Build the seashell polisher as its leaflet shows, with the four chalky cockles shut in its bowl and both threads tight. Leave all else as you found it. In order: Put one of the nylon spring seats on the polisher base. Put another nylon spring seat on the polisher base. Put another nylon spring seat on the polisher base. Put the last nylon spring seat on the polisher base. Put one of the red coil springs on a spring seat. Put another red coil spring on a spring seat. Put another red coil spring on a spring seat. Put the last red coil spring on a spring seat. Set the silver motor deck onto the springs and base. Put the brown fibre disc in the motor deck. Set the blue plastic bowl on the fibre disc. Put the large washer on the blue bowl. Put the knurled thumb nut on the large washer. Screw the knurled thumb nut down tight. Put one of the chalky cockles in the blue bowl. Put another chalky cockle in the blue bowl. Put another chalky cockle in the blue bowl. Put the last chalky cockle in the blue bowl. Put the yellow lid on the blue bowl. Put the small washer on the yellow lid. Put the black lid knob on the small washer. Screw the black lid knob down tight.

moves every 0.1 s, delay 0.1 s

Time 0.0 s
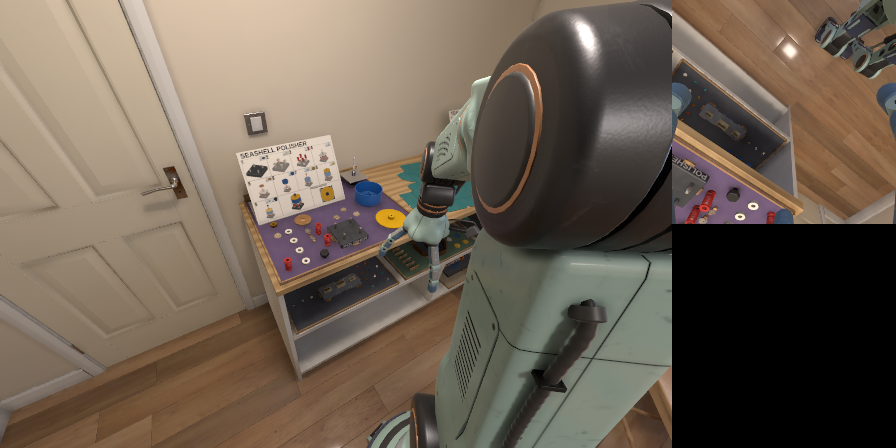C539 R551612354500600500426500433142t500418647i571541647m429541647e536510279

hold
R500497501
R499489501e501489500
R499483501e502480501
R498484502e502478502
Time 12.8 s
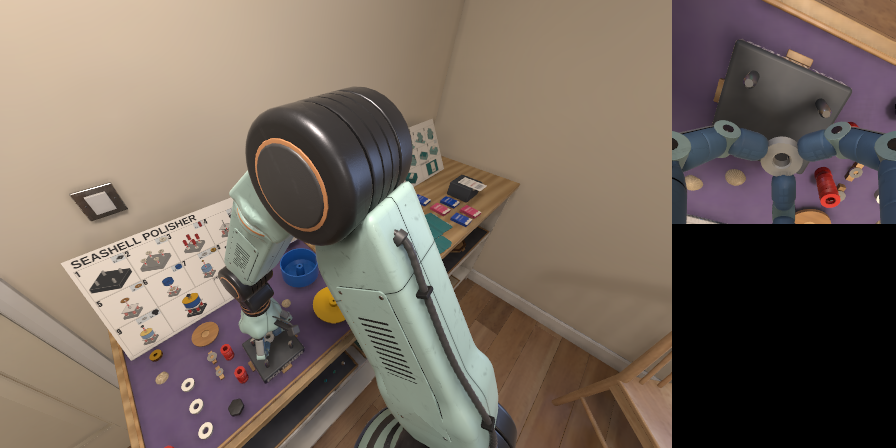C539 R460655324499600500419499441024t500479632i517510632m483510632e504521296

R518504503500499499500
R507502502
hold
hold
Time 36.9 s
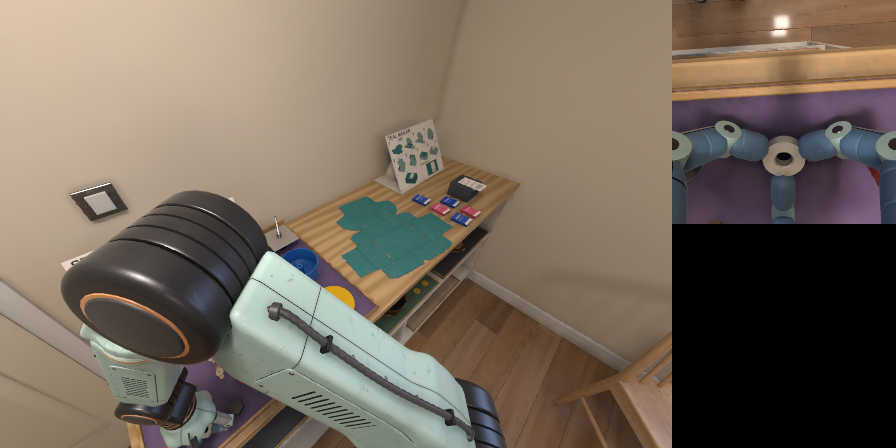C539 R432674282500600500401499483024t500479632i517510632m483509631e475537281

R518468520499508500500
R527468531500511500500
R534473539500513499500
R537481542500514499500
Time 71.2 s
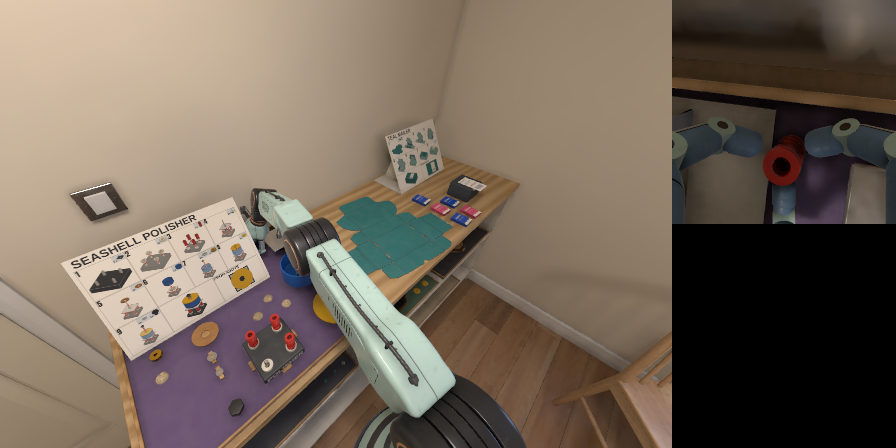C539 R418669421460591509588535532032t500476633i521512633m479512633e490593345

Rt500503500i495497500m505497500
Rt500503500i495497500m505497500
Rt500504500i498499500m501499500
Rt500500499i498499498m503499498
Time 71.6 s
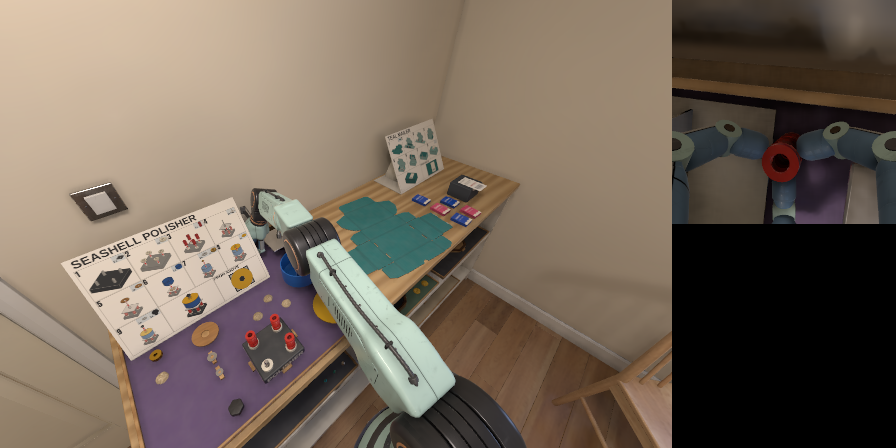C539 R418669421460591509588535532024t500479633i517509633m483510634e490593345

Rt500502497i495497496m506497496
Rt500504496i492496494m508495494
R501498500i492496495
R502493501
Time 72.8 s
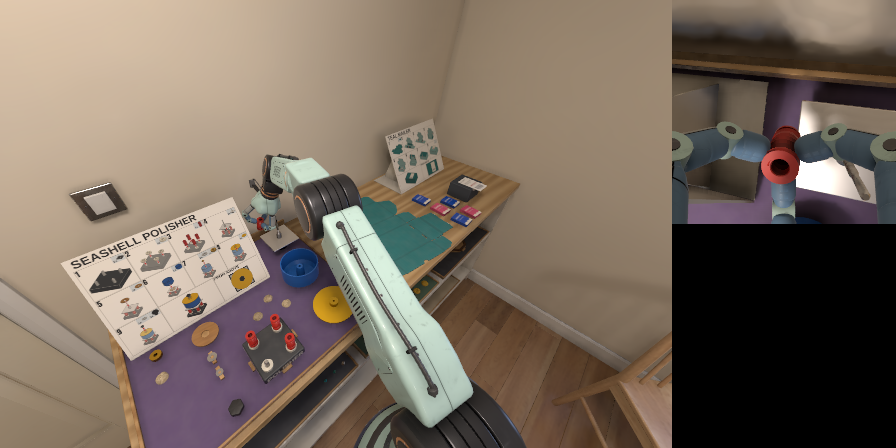C539 R432642422460591510588535533020t500480631i515509632m485509632e501561340

R536495446500498498500
R526503438501495497500
R516508435500493496500
R508510433500491495500
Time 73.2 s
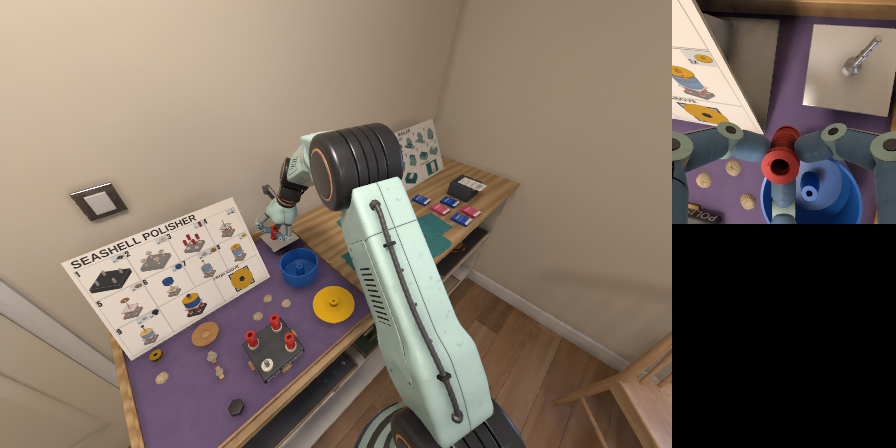C539 R451636399461591511587533536020t500480631i515509632m485509632e510536325

R502512432499488494500
R499513432499487493500
R499513432499486494500
R501512433498486495500
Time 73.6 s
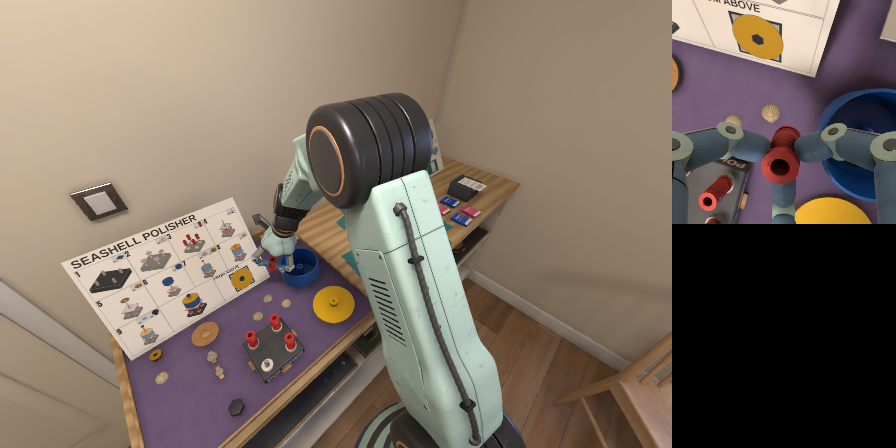C539 R454641369467594506583526550020t500480631i515509632m485509632e511525311

R504510432498486495500i494495496
R506507433498486495500
R505506433497487495500
R503508434497490496500
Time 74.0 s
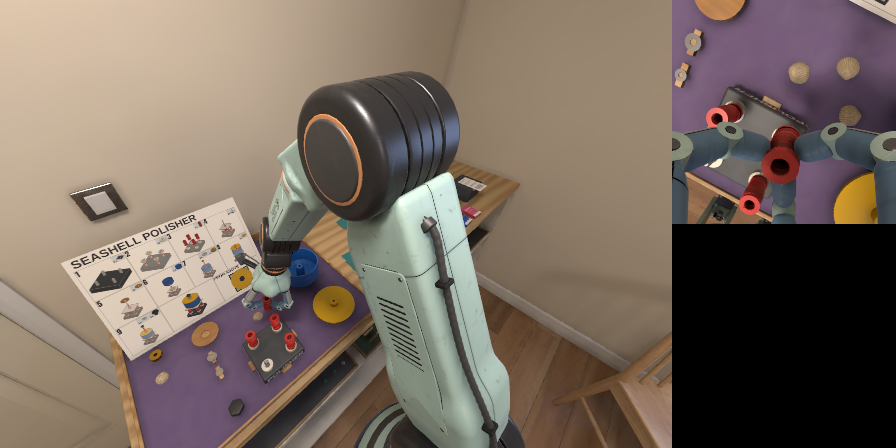C539 R457645340473596499572521566020t500480631i515508632m485509632e512519299

R501510444498492498500
R500511460499495499500
R500509478
R500505491
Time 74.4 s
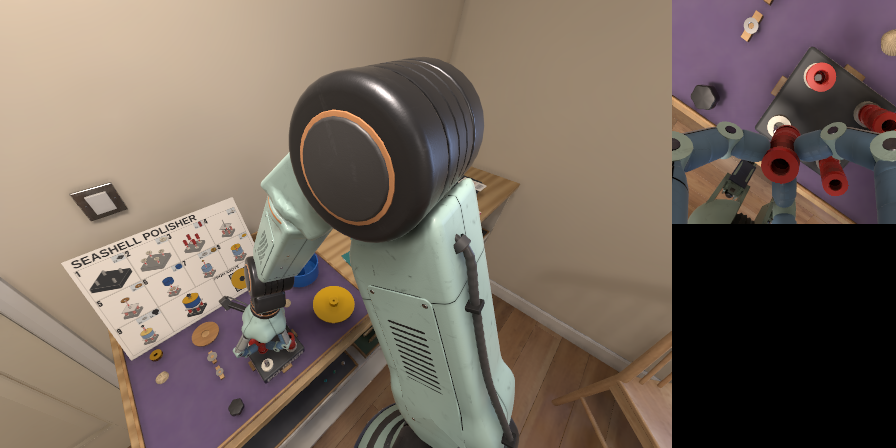C539 R459649316478597494565519574020t500480631i515508632m485509632e512517291

hold
hold
hold
R500504501498500499500
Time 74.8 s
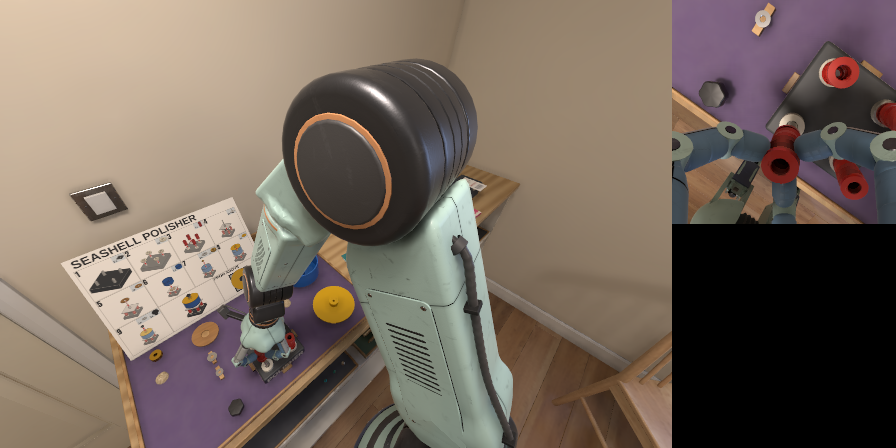C539 R459651313478597494565520574020t500480631i515508632m485509632e511517291

R500507501498500497500
R500508501498500497500
R500508501498500498500
R501508501
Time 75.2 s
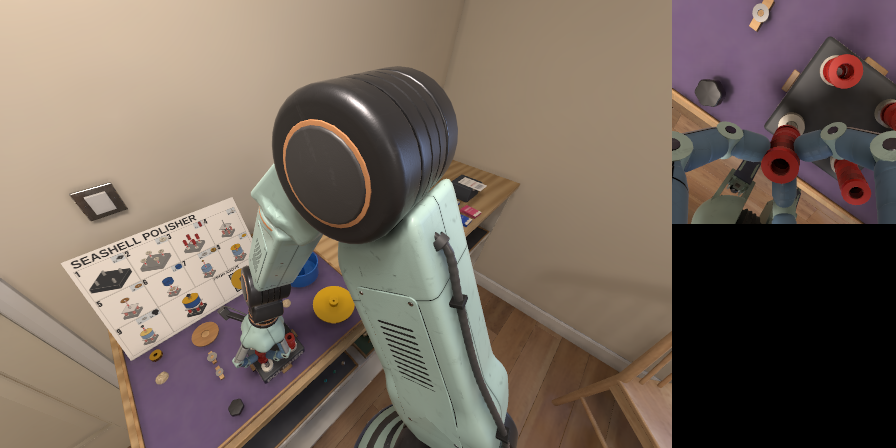C539 R459653314481598491565519573020t500480631i515508632m485509632e509518293

R501507501
R500507500
R500509499
R500511499t500503499i493495495m505496496
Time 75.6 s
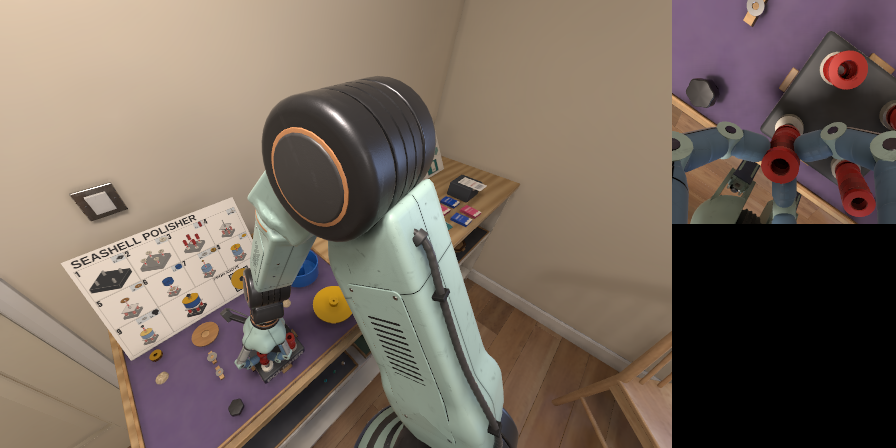C539 R459656314482598490565520573020t500480631i515508632m485509632e506520296

R500511500
R500509500
R500505500
hold
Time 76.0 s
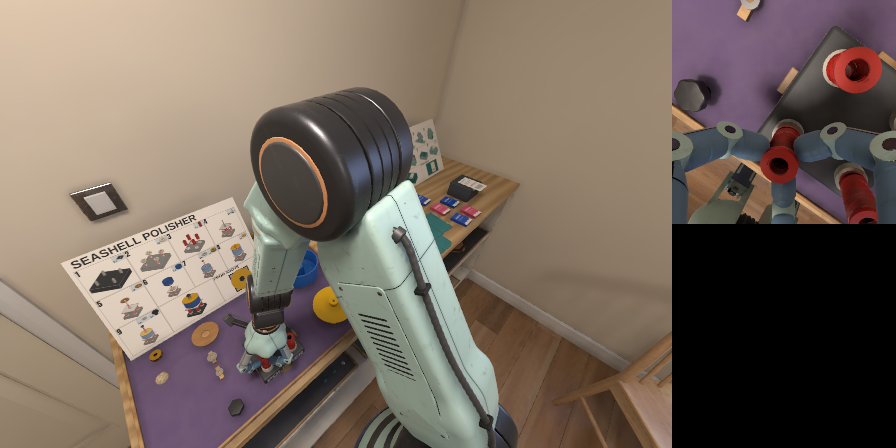C539 R459661314482598490565520573020t500480632i515508632m485508632e503523298

R500501500
hold
hold
Rt500503499i495497496m504497497
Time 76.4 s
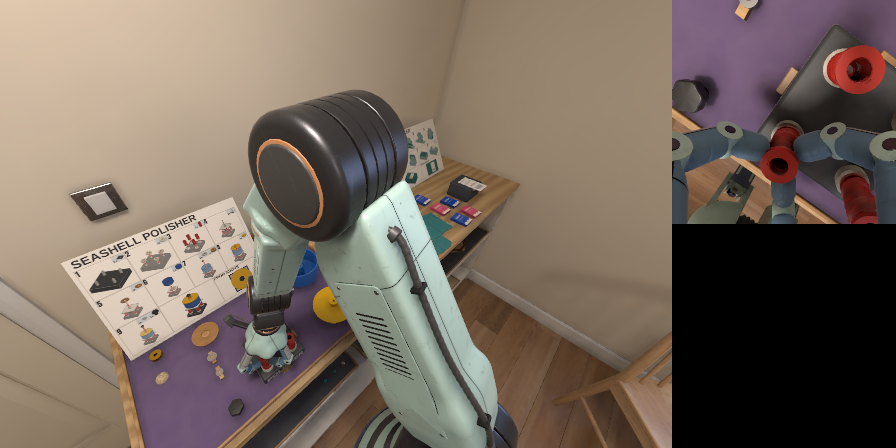C539 R459662314482598490565520573020t500480632i515508632m485508632e502523298

Rt500501500i498499499m502499499
R500499500t500499500i501500500m499501500
Rt500497500i503501500m497502500
Rt500497500i503501500
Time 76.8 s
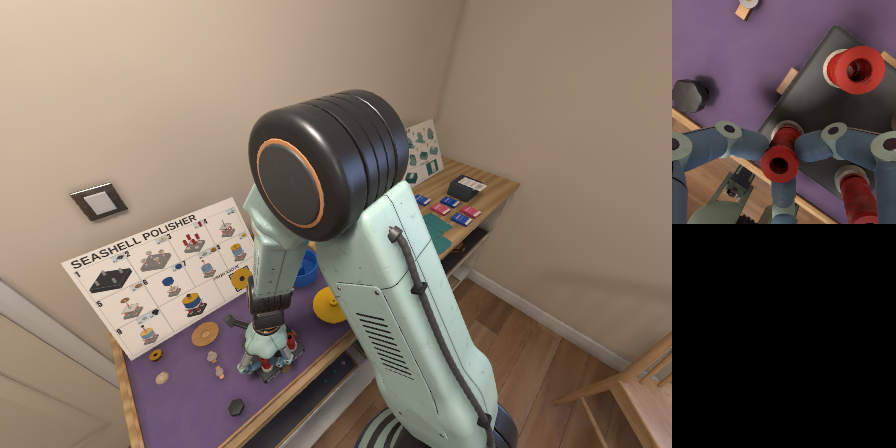C539 R459661314482598490565520573022t500479632i516509632m484509632e503523298

hold
Rt500499500i503502500m498501500
Ri502502500
hold
R500499500t500501500
R500497500m499501500
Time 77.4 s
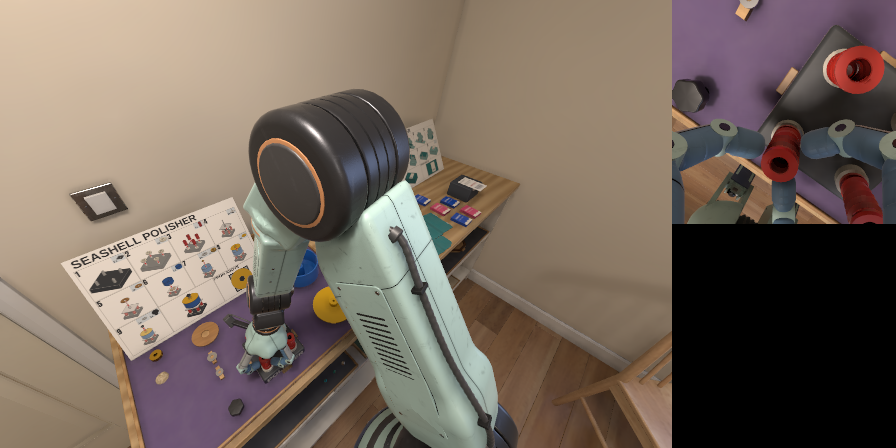C539 R459661314482598490565520573029t500476632i520511632m481511632e503523298

R500490500
R499482502
R498475513501500499500
R497471527502500499500
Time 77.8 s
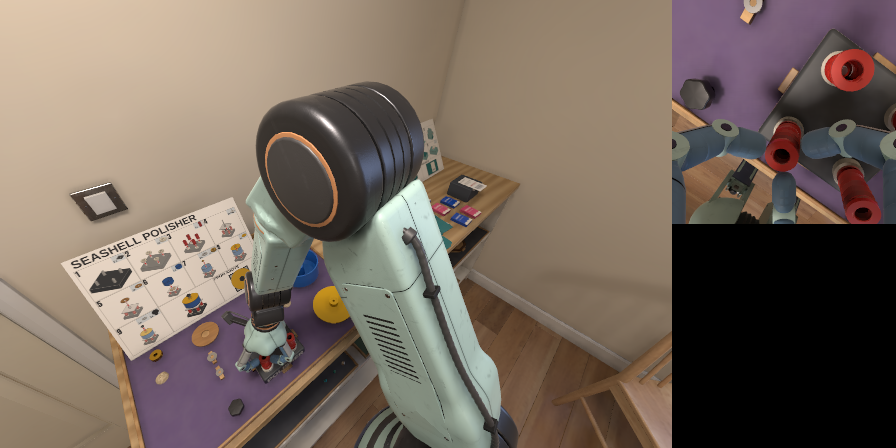C539 R459658314482598490565520573029t500477632i520511632m480511632e506521296

R495472544502500499500
R494475558503500499500
R493480564504500499500
R493484565505501499500
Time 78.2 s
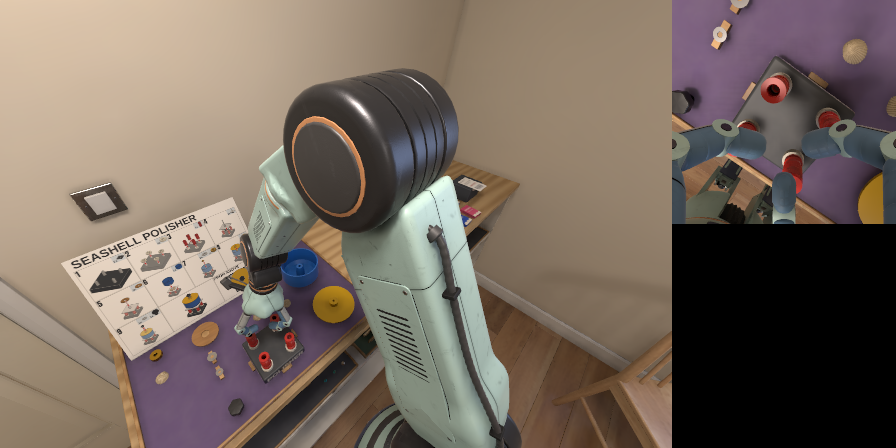C539 R457645332483598494566516574029t500477632i520511632m480512632e510519297

R493487566506501498500
R493488567507500498500
R493490566507500498500
R493491567506501499500
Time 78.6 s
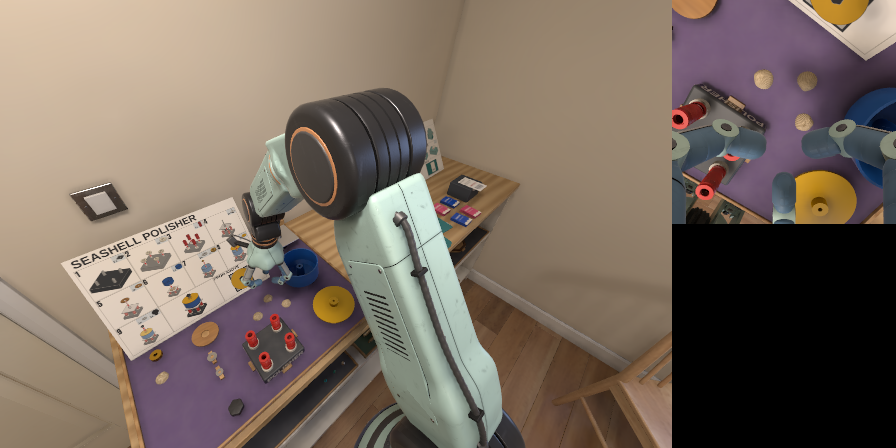C539 R453638361485599501566509574029t500477632i520511632m480512632e507525307

R492492567506501499500
R492493568507500499500
R492494568507500499500
R492495567506501499500
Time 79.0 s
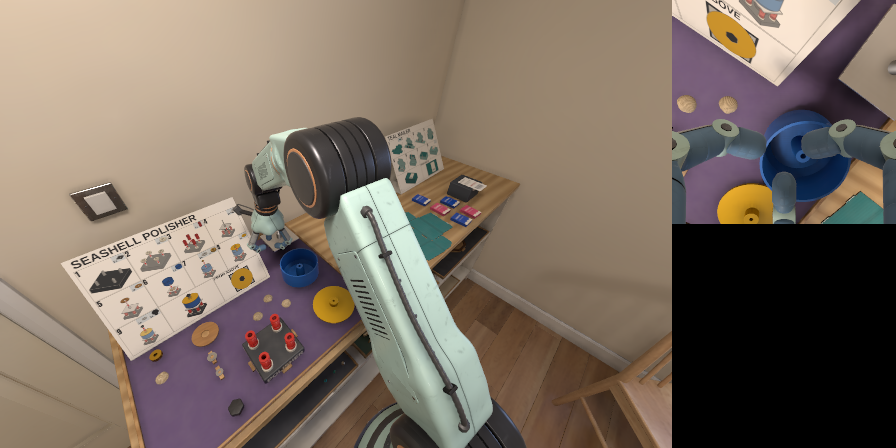C539 R449634391487599510567501574029t500477632i520511632m480512632e503536321

R492497565505501499500
R493499561504500499500
R494501550504500500500
R495503535503500500500
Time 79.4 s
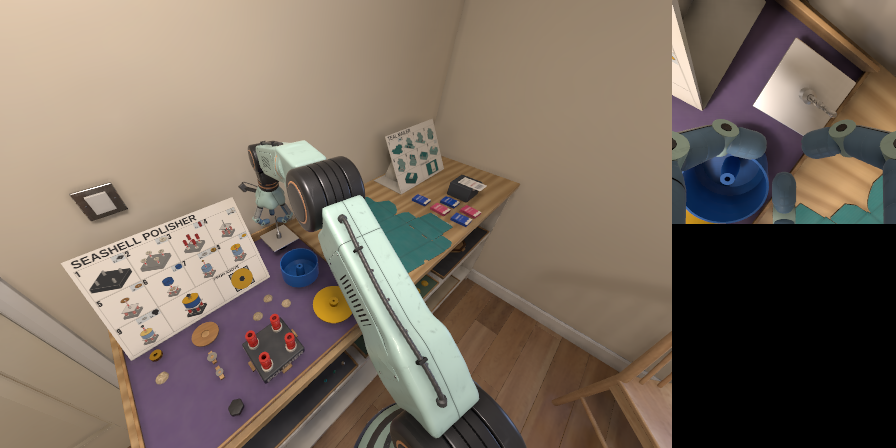C539 R446632419489598516568495574029t500477632i520511632m480512632e498557337

R497502517
hold
hold
hold
